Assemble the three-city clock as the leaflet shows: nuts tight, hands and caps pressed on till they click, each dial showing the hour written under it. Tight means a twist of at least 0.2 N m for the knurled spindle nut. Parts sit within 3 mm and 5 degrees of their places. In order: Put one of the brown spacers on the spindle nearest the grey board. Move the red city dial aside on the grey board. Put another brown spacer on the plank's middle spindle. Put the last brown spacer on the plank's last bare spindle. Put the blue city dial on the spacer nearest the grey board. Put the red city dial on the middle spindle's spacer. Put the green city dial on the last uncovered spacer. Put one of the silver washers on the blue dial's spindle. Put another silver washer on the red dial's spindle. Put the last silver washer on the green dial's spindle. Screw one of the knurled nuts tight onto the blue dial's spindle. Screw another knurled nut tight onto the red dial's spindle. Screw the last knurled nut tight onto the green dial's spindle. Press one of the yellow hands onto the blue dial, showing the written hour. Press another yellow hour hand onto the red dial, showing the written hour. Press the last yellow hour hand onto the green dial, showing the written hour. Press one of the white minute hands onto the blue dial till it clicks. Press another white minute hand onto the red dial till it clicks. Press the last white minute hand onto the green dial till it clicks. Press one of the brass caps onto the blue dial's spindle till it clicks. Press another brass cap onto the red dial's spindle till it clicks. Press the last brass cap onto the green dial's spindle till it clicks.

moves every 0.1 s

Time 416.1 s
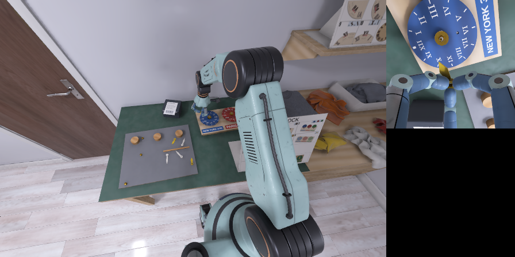C556 R515656387499600501437500422008t500488632i510506632m488506632e533544317 E493556

R540500508500513500500
R526504505500511499500
R511508502499509499500
R502508501500506499500
hold
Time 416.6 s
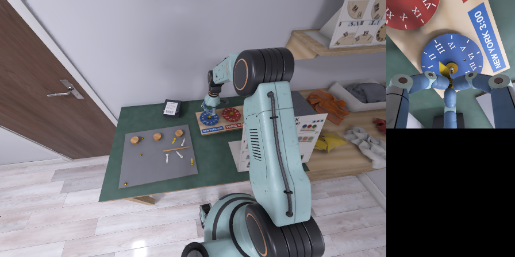C556 R527659389500600500424500435008t500488632i510506632m488506632e539545319 E493556

hold
R500500500500500500500
R500502499500497500500
R500504498500494500500
R500504498500491500500
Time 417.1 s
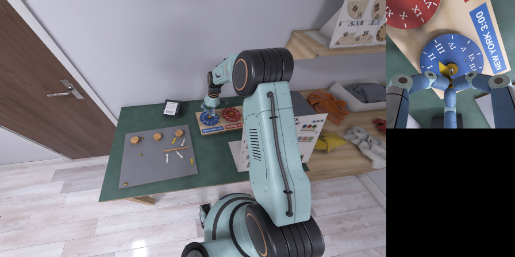C556 R527660389500600501426501432008t500488632i510506632m488506632e539545320 E493556

R500505498500491500500
R501505498500494500500
R500505499i499498499m503500499
R500505500
R500505500
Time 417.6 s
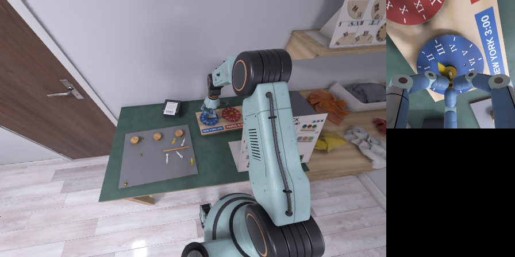C556 R527662389500600501433500426008t500488632i511506632m489506632e539546320 E493556

R500505500
R500506500
R500506500
R500505500
R500504500
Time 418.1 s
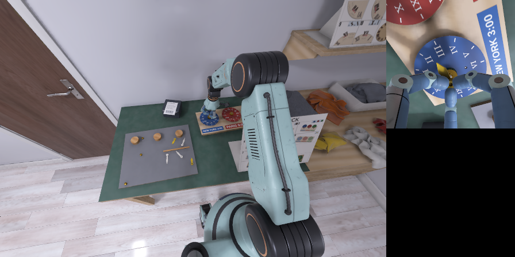C556 R527665389500600501433500426008t500488632i511506632m489506632e538548321 E493556

R500505500
R500505500
R500505500
R500505500i497499498m501498499
R500507500
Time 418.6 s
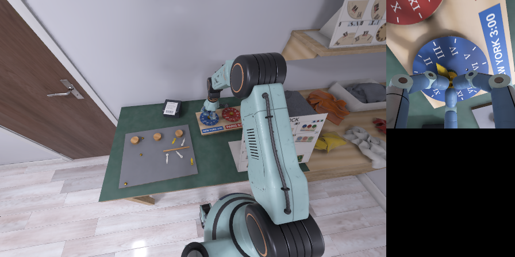C556 R527667389500600501433501426008t500488632i511506632m489506632e538549322 E493556

R500500500i496499498m502498499
hold
hold
hold
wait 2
Ri498499499m502499499
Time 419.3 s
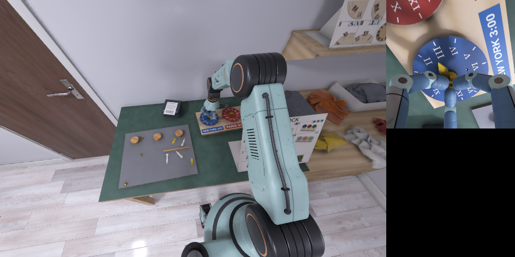C556 R527667389500600501433501426008t500488632i510506632m489506632e538549322 E493556

R500502500
R500503500
R500500500
Ri498498498
hold
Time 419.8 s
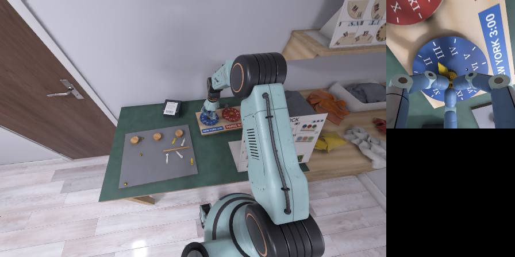C556 R527667389500600501433500426008t500488632i510506632m489506632e538549322 E493556

hold
hold
hold
Ri498499499
R500501500
R500502500
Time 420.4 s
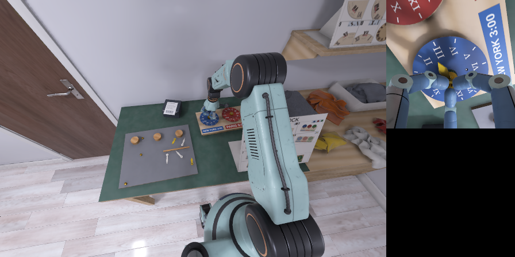C556 R527667389500600501433501426008t500488632i510506632m489506632e538549322 E493556

R500504500
hold
Ri498498498
R500503500i497498498m503498499
R500502500
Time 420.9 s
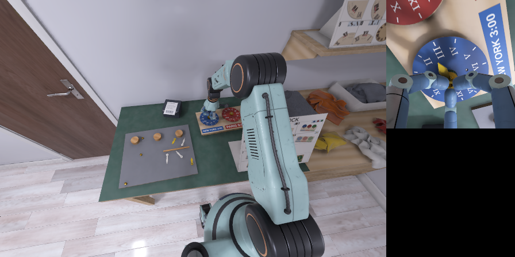C556 R527667389500600501433501426008t500488632i510506631m489506632e538549322 E493556

R501501500
R500501499
R499500499
R499500500
R500502500
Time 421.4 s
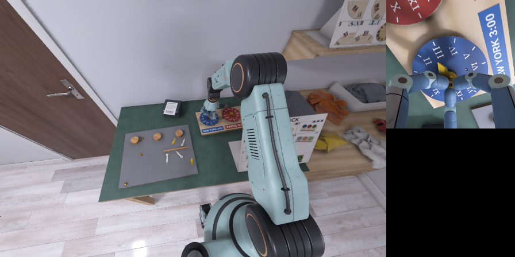C556 R527667388500600501433500426008t500488632i510506631m489506632e538549322 E493556

R500503500i498499499m502499499
hold
hold
R499502500i497498498
R500501501
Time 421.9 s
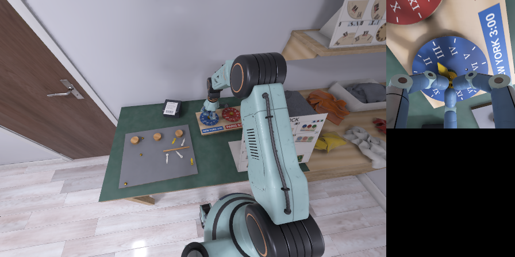C556 R527667389500600501433501426008t500488632i510506631m489506632e538549322 E493556

R500501502
hold
R501499500
R501500500
R500502500
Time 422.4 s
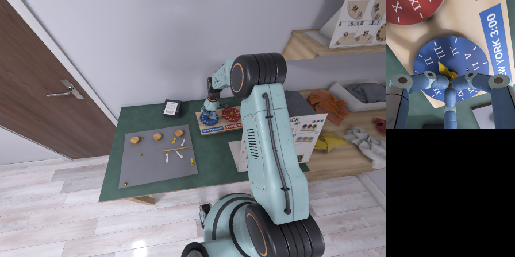C556 R528667389500600501433501426008t500488633i510506631m489506632e538549322 E493556

R500503500i499499499
R500503500
R500504500
R500504500
R500503500
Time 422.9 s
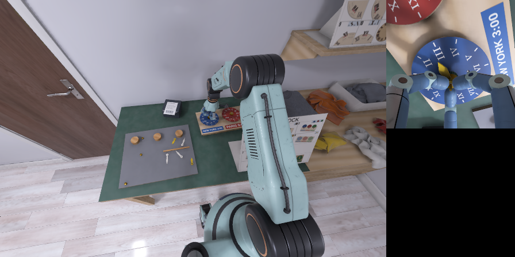C556 R527669389500600501433501426008t500488632i510506631m489506632e538550323 E493556

R500504500
Ri498498499
R500504500m503498498
hold
hold
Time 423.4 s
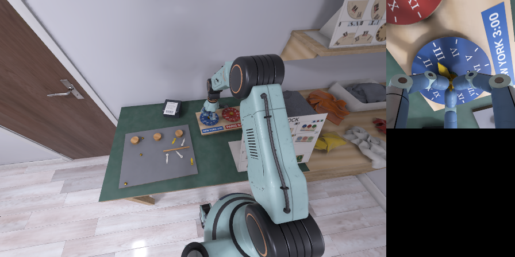C556 R527669389500600501433501426008t500488632i511506631m489506631e538550323 E493556

hold
R500503500
R500500501
hold
hold
R500501500
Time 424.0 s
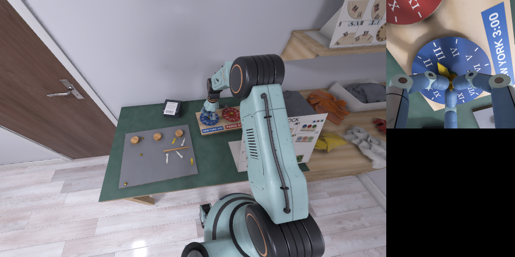C556 R527669389500600501433501426008t500488632i511506632m489506632e538550323 E493556

hold
R500501500500501500500
R500501500500503500500
R500501500499504500500
hold
R500501500500501500500
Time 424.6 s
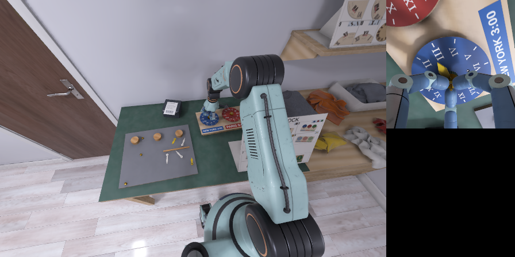C556 R527669389500600500430500429008t500488632i511506632m489506632e538550323 E493556

hold
hold
R500502500
R500505500500502500500
R500507500
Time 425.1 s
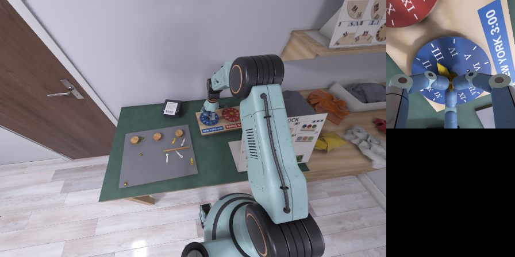C556 R527669389500600501429501430009t500488632i511506631m489506631e538550323 E493556

R500507500
R500508500i497499499m502497499
R500509500
hold
R500508500499501500500t500502500m503498500
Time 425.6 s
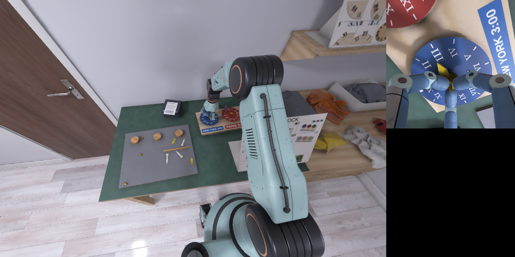C556 R527670389500600501428501430009t500488631i511506631m489507631e538551324 E493556

R500509500
hold
R500509500
hold
R500510500
hold
R500509500
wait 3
R500502501
R500503500
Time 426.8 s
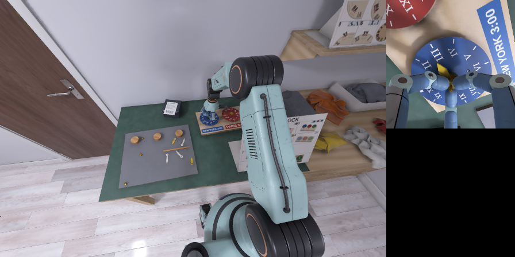C556 R527669389500600500428500431009t500489631i511506631m489507632e538551323 E493556

R500502500
R500499500
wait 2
R500500500t500501499i498499499m502499499
Rt500501500i499500500m501500500
Rt500499500i501501500m499501500
R500500500t500496500i503502500m497502500
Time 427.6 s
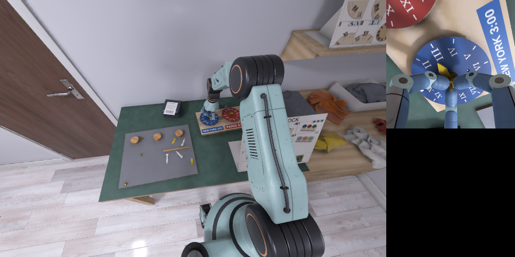C556 R527669389500600500428500431009t500488632i511507632m489507632e538550323 E493556

Rt500495500i504502500m496502500
Rt500495500
hold
Rm499500500
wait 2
R500499500
R500495500
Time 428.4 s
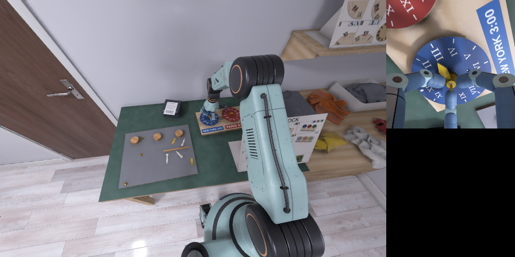C556 R527669389500600500428500431019t500483632i515508632m485509633e538550323 E493556

R498490499
R491485493500503500500
R481485486500507500500
R469490479500510500500
R460496473500513500500
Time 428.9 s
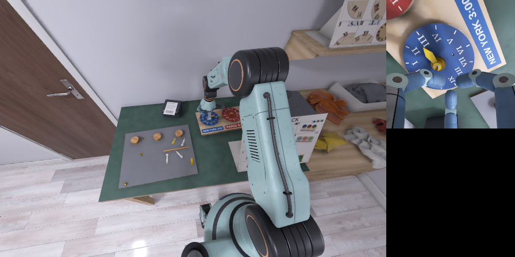C556 R519662384500600501422500438019t500483632i515508632m485509633e534544318 E493556

R457500471500515500500
R457502470499516500500
R457503470499517500500
R457502470499518500500
R457502471500519501500
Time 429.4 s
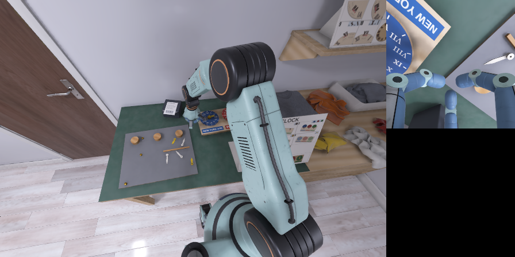C556 R496663367501600500406501465019t500483632i515508632m485509633e522539310 E493556

R457503471500519501500
R457503471499518500500
R458505472499518500500
R467511478500517501500
R478517485500515501500
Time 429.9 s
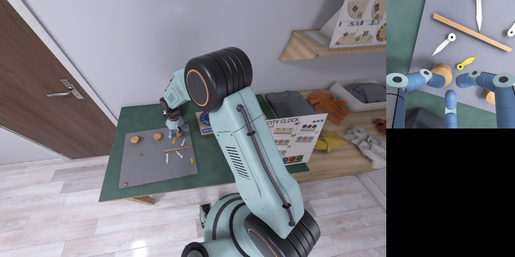C556 R473666353501600501400501499019t500483632i515508632m485509633e510540305 E493556

R489517492500513500500
R497513498500510500500
R500507500500505501500
hold
hold
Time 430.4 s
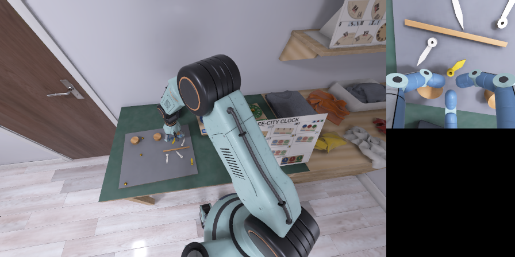C556 R470672350500600500401500514019t500483632i515508632m485509633e507543305 E493556

hold
R500504501
R500509502499501500500
R499515502
R499519501
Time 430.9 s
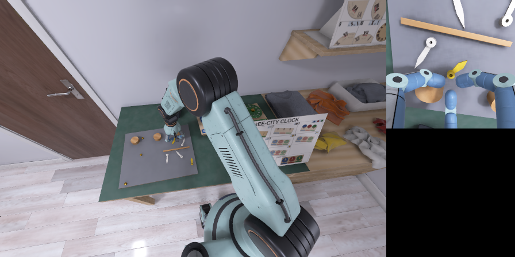C556 R470675351500600500401500514019t500483632i515508632m485509633e506546307 E493556

R499517500
R500511500
R500505500
hold
R500500500
hold
Rt500505500i496498500m504497500
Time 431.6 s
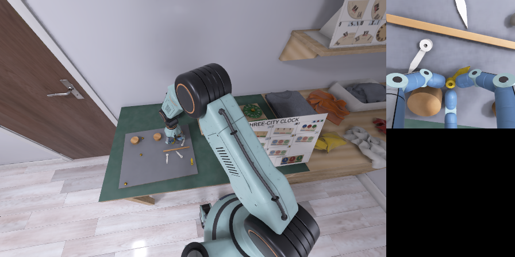C556 R470681351500600500401500514019t500483632i515508632m485509633e505550309 E493556

hold
Ri496498500m504497500
Rt500504500i496498500m505498500
Ri496498500m505498500
Rt500500499i499499499m502499499
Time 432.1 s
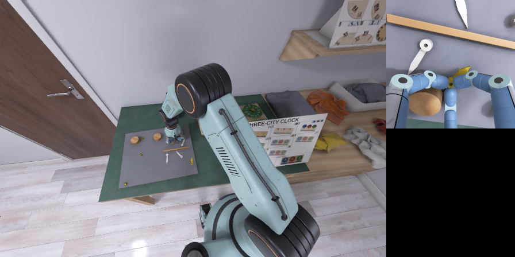C556 R470680351500600500401500514008t500488633i511506633m490506634e505550309 E493556

Rt500501498i496498497m504498496
hold
Rm503498497
hold
hold
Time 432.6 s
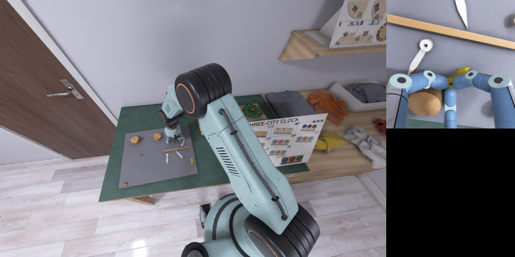C556 R470681351500600500401500514008t500487632i511506633m490505632e505550309 E493556

R500495500
R501488501
R506478503500502500500
R514473506500505500500
R528475513500507500500
